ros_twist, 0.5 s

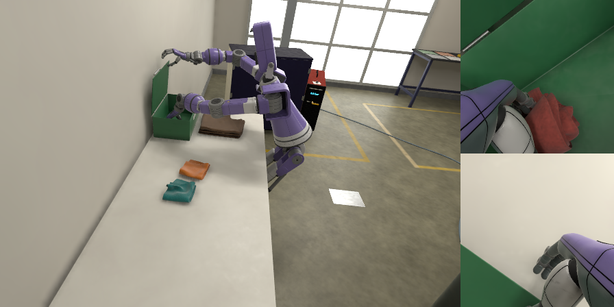R 765 -282 408, 78 28 -56, 52 19 83, 50, tips 15 14 124, 21 79 125, 4 79 125, -12 80 122. L 654 -20 49, -24 0 -97, -97 0 24, 96, tips 15 12 123, 21 -105 124, 4 -106 126, -13 -107 121. Base. Camera 290 1693 991, -1 -84 -54, -100 -5 9

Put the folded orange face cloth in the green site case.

right_twist: {linear: {x: 0.000, y: 0.000, z: 0.000}, angular: {x: 0.00, y: 0.00, z: 0.00}}
right_gripper: {position: 0.050}
right_thumb: {thumb_x: 0.000, thumb_y: 0.000, thumb_z: 0.000}
right_index: {index_x: 0.000, index_y: 0.000, index_z: 0.000}
right_middle: {middle_x: 0.000, middle_y: 0.000, middle_z: 0.000}
right_ring: {ring_x: 0.000, ring_y: 0.000, ring_z: 0.000}
left_twist: {linear: {x: 0.003, y: 0.002, z: 0.129}, angular: {x: 0.01, y: -0.24, z: 0.00}}
left_gripper: {position: 0.096}
left_thumb: {thumb_x: 0.000, thumb_y: 0.000, thumb_z: 0.000}
left_index: {index_x: 0.000, index_y: 0.000, index_z: 0.000}
left_middle: {middle_x: 0.000, middle_y: 0.000, middle_z: 0.000}
left_ring: {ring_x: 0.000, ring_y: 0.000, ring_z: 0.000}
cmd_vel: {linear: {x: 0.000, y: 0.000}, angular: {z: 0.000}}
